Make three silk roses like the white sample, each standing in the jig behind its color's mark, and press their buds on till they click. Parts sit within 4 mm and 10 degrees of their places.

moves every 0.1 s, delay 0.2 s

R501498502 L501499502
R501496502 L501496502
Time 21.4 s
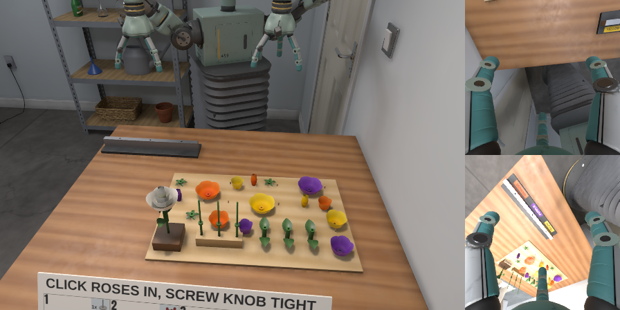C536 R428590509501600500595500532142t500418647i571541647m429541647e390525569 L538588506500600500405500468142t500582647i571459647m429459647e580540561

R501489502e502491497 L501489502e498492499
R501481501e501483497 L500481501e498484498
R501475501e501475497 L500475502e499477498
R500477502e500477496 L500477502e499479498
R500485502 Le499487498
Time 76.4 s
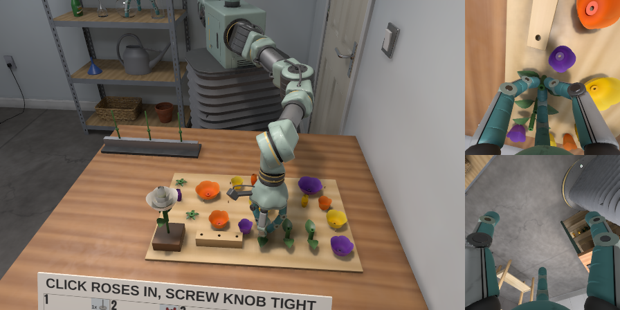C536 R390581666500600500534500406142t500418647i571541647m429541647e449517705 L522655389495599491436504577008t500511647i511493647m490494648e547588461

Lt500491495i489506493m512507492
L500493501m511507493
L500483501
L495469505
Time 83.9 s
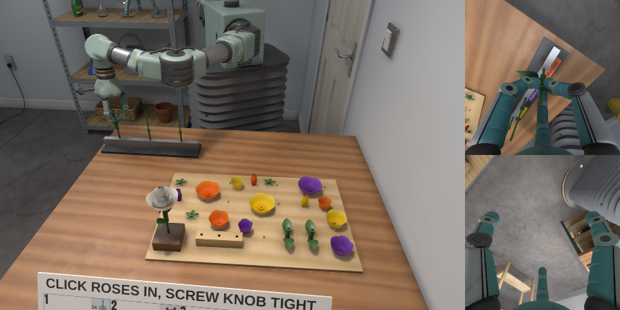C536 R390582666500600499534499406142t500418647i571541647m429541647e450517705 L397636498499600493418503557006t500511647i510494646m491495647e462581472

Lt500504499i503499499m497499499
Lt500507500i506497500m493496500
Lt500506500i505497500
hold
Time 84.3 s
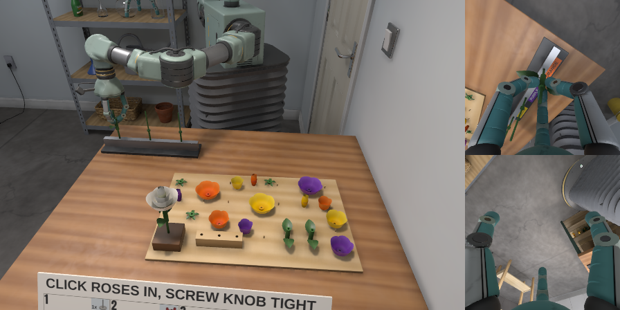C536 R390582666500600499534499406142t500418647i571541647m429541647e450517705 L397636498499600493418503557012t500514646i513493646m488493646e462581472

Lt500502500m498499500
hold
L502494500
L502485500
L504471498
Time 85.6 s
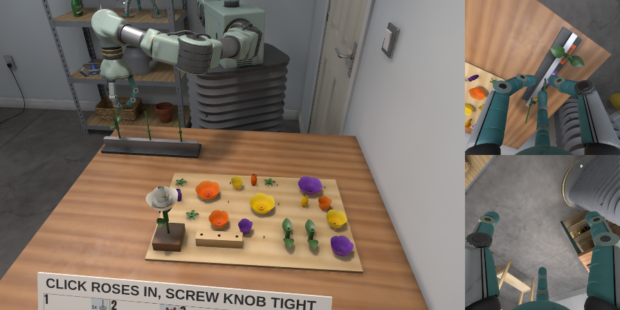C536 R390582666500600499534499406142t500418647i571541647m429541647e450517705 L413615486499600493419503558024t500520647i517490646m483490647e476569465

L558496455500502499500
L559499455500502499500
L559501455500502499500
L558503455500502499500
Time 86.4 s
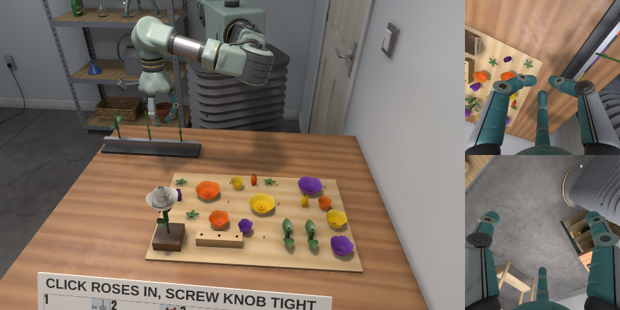C536 R390582666500600499534499406142t500418647i571541647m429541647e449517705 L450615456500600493422504562024t500520647i517490646m483490647e516572456

L558508456
L557510456499502498500
L557510456499502499500
L557511456499502499500
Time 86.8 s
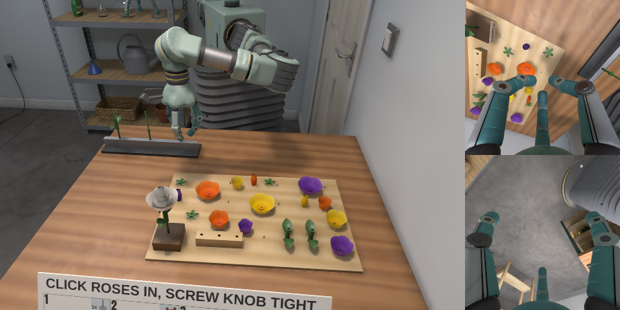C536 R390581666500600499534499406142t500418647i571541647m429541647e449517705 L468618442500600494424504565024t500520647i517490646m483490647e533578457

L557512456500502499500
L557513456500503499500
L557514456
L557515457499502499500
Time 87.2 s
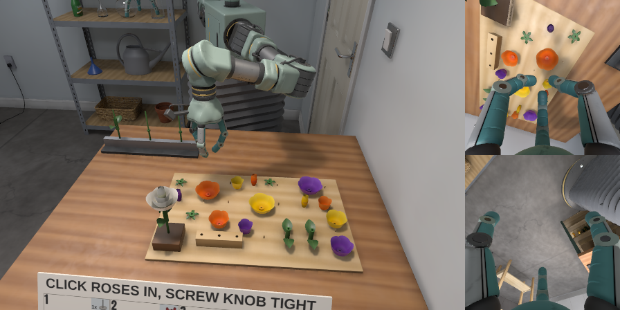C536 R390581666500600500534500406142t500418647i571541647m429541647e449517705 L486622427501600493425505566024t500520647i517490646m483490647e545583460

L556516457499502499500
L556517457499502499500
L555518457499502499500
L555520457499502499500e502504502
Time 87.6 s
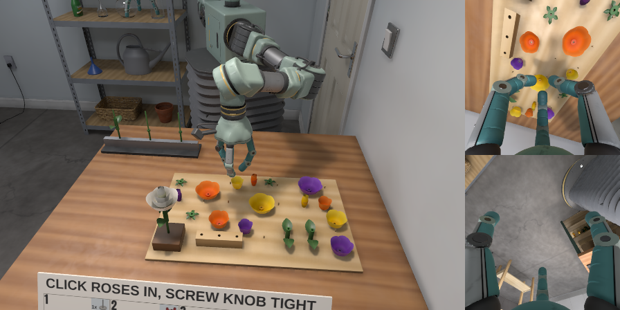C536 R390581666500600500534500406142t500418647i571541647m429541647e449517705 L504627413501600494427505568024t500520647i517490646m483490647e553586463

L555522458
L553525459499502499500
L550528462
L542529468
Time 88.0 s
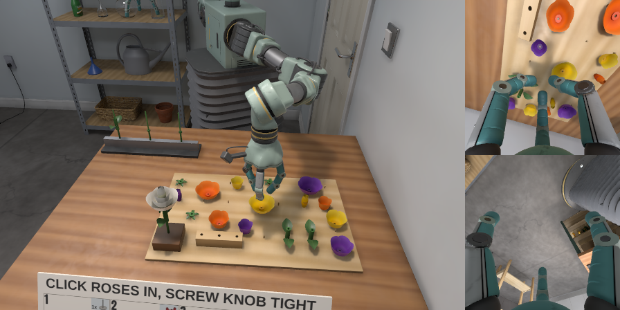C536 R390581666500600500534500406142t500418647i571541647m429541647e449517705 L522634399502600494428506570024t500520647i517490646m483490647e554587464

L531527477
L519520486
L509511494
hold
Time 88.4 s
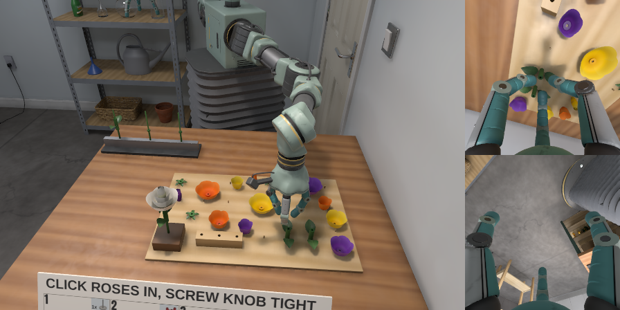C536 R390581666500600500534500406142t500418647i571541647m429541647e449517705 L535644389502600494429506570024t500520647i517490646m483490647e549586462

hold
hold
hold
hold
hold
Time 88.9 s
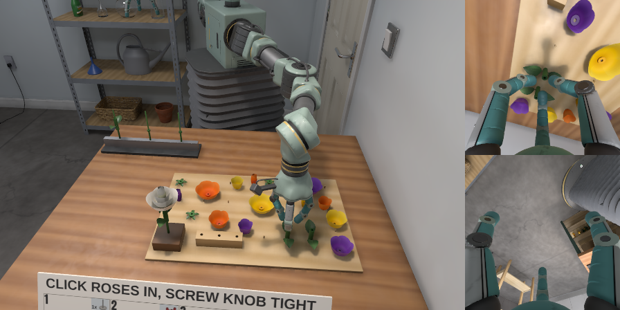C536 R390581666500600500534500406142t500418647i571541647m429541647e449517705 L536646388503600493429507570024t500520647i517490646m483490647e547586461

L499498502
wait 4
L502504502
L503510503
L503517503
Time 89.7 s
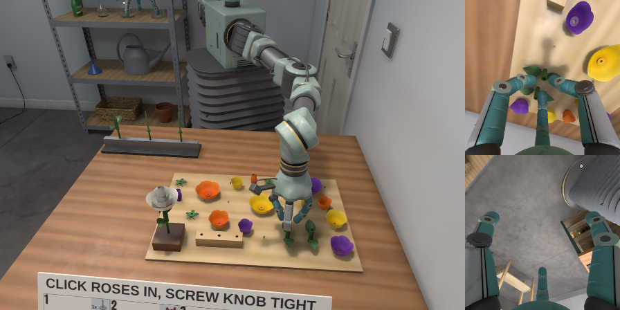C536 R390581666500600500534500406142t500418647i571541647m429541647e449517705 L536646388503600493429507570024t500520647i517490646m483490647e548586461

L502520503
L501518502
L501514501
L501508501
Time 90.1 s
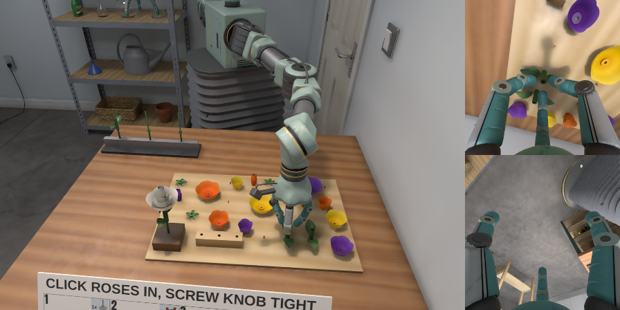C536 R390581666500600500534500406142t500418647i571541647m429541647e449517705 L537651388503600493429507570024t500520647i517490646m483490647e548587462

hold
hold
hold
Lt500496500i497501501m504502500
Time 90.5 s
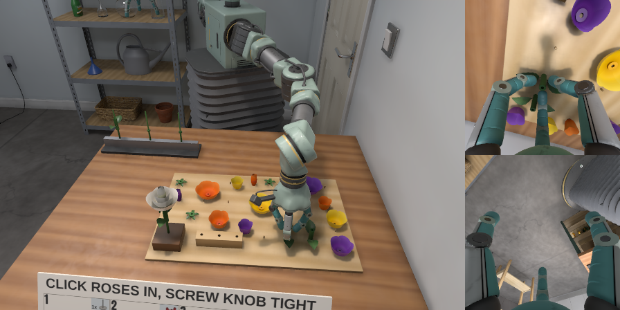C536 R390581666500600500534500406142t500418647i571541647m429541647e449517705 L537655388503600493429507570024t500520647i517490646m483490647e548587461

Lt500495500i497502501
Lt500495500i496502500m505503500
Lt500495500i495503500m505503500
Lt500495500i495503500m505503500
Lt500495500i495503500m505503500
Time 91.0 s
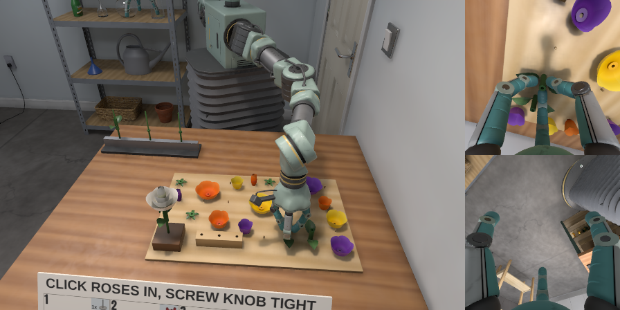C536 R390581666500600500534500406142t500418647i571541647m429541647e449517705 L537655388503600493429507570015t500515647i514492647m487492647e548587461

Lt500495500i495503500m505503500
Lt500498499i497502498m503502498
Lt500495497i493504495m507504495
Lt500492495i489506492m511507492
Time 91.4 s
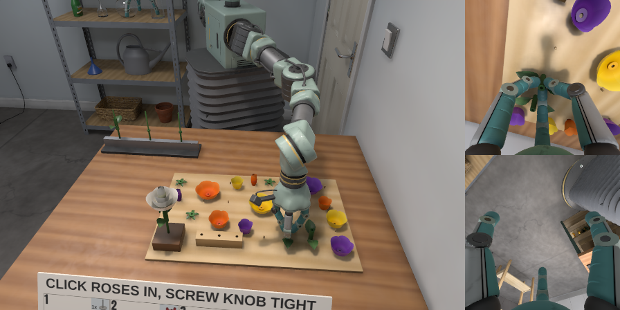C536 R390581666500600500534500406142t500418647i571541647m429541647e449517705 L537655388503600493429507570008t500511647i511494648m490494648e548587461

L501497501t500491495i488506493m511507493
L500488502i489506494
L499477503500501500500t500492496m511506494
L492463509500503500500
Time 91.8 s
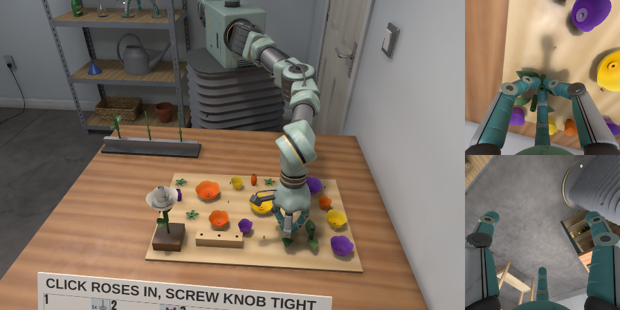C536 R390581666500600500534500406142t500418647i571541647m429541647e449517705 L537655388503600493429507570006t500510646i510494646m491495646e548587461

L485453517500504500500e516500506
L474450527500506500500e521498508
L467452535500507500500e521496509
L460458541501508499500e517490507
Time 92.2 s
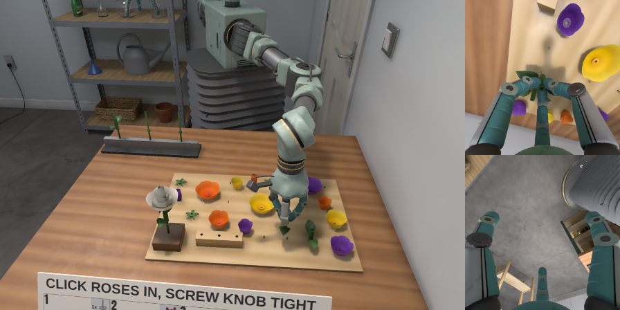C536 R390581666500600500534500406142t500418647i571541647m429541647e449517705 L534644391502600493432507573006t500510646i510494646m491495646e551587463

L457463545501508499500e511491505
L454468547501509500500e507490502
L453472548502510500500
L452475549502511500500
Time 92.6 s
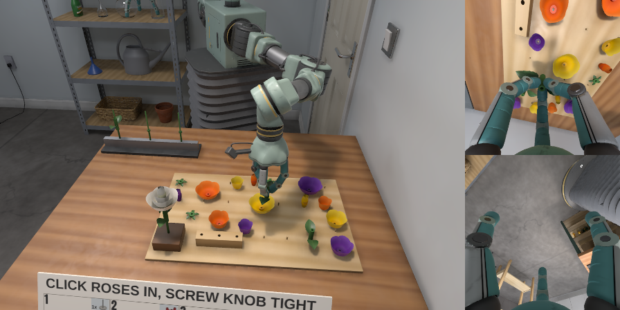C536 R390582666500600500534500406142t500418647i571541647m429541647e449517705 L521631403502600493438507578005t500510646i510494646m491495646e557585466

L451477549502511500500
L451479549502511500500
L451480550502511500500
L451482550502512500500
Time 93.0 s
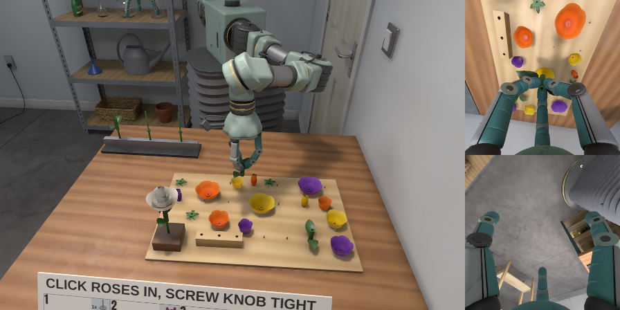C536 R390581666500600500534500406142t500418647i571541647m429541647e449516705 L505623418502600493448506585005t500510646i510494646m491495646e558582466

L451483550502512500500
L451484550501512500500
L451485550501512500500
L450486550501512500500
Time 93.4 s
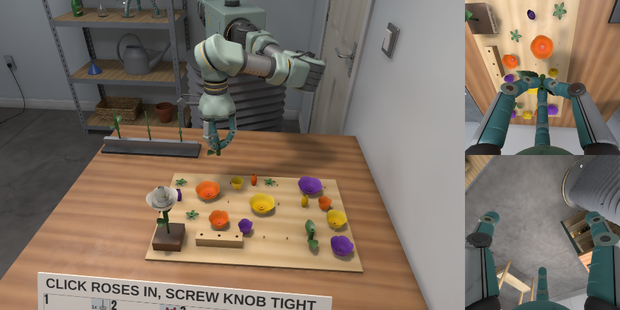C536 R390581666500600500534500406142t500418647i571541647m429541647e449516705 L489618434501600495459505591005t500510646i510494646m491495646e552581463

L450487550502512500500
L450488550502512500500
L450488550501512501500i489505495m510507494
L451489550501511501500e447494493
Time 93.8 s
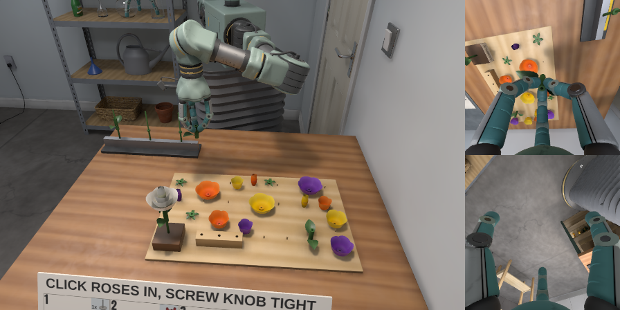C536 R390582666500600500534500406142t500418647i571541647m429541647e449516705 L473614450501600495472505596005t500510646i510494646m491494646e540580459

L451490551501511501500e444491495
L451491551501510500500e441487498
L450492551501510500500
L450493550501509500500
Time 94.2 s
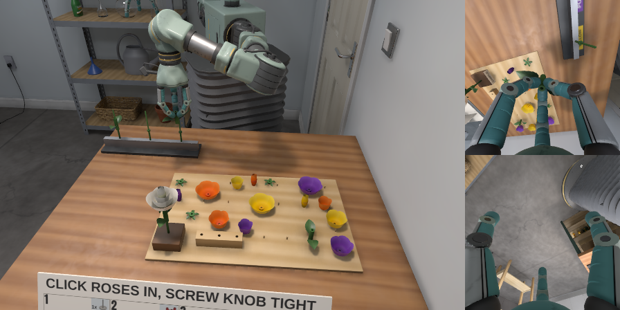C536 R390582666500600500534500406142t500418647i571541647m429541647e449517705 L459611463500600496482504598005t500510646i510494647m491495646e523578456

L450495550501509501500
L452498549501508501500e438493511
L455501546501507501500e443494513
L464505537
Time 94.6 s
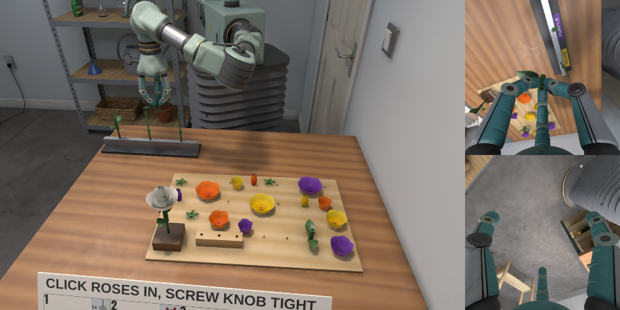C536 R390582666500600500534500406142t500418647i571541647m429541647e449517705 L440609481500600497494503600006t500510646i510494647m491495646e503575456

L474507527500503501500
L486506515
hold
hold
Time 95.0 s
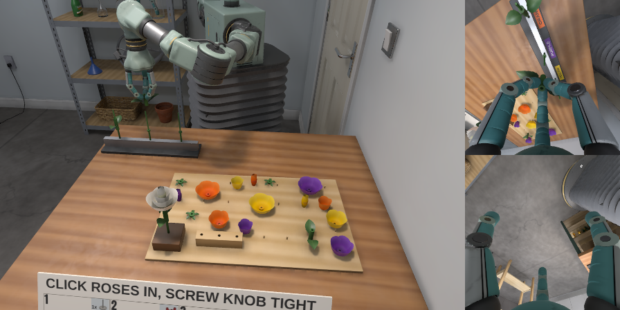C536 R390582666500600499534499406142t500418647i571541647m429541647e449517705 L428611493499600498499502600006t500510646i510494647m491495646e487573460

hold
hold
L501499500
hold
hold
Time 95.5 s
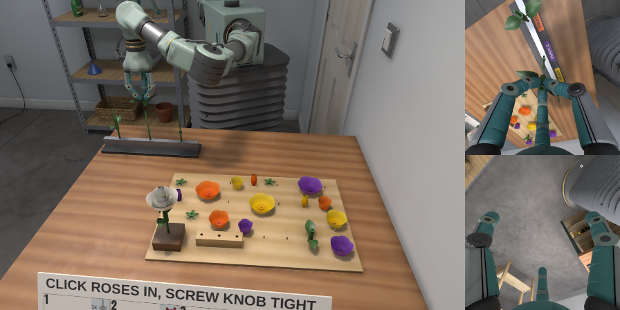C536 R390582666500600499534499406142t500418647i571541647m429541647e449517705 L427612494499600498500502600006t500510646i510494647m491495646e485574461

L502500499
hold
hold
hold
hold
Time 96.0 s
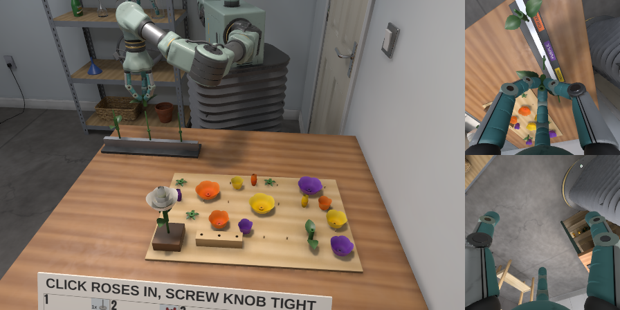C536 R390582666500600499534499406142t500418647i571541647m429541647e449517705 L427612494499600498500502600006t500510646i510494647m491495646e485574461

L499503503499500501500
L497508506497500503500
L497511506
L499512504
L500511501
L501511500
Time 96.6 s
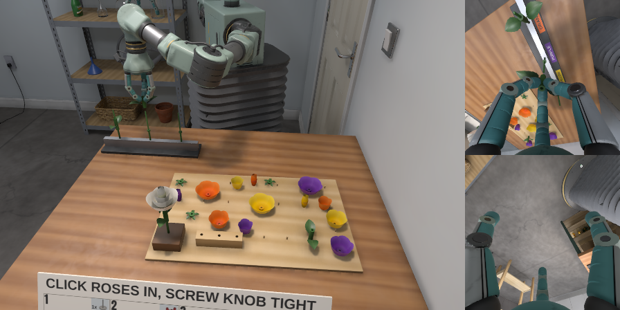C536 R390582666500600499534499406142t500418647i571541647m429541647e449517705 L426614495497600495500505600006t500510646i510494647m491495646e485576461

L502513500
L501516500
L501522500
L501527500
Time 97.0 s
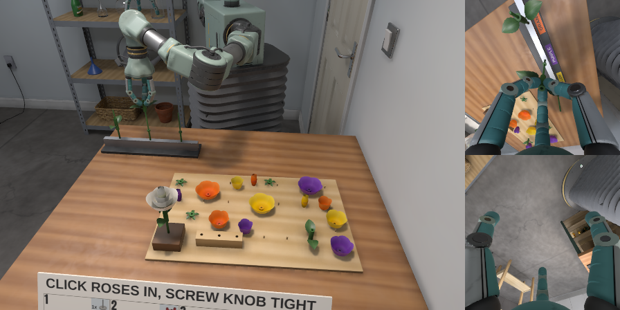C536 R390582666500600499534499406142t500418647i571541647m429541647e449517705 L426618495496600495500505600006t500510646i510494647m491495646e485578461

L501530500
L501531500
L501529500
L501525500
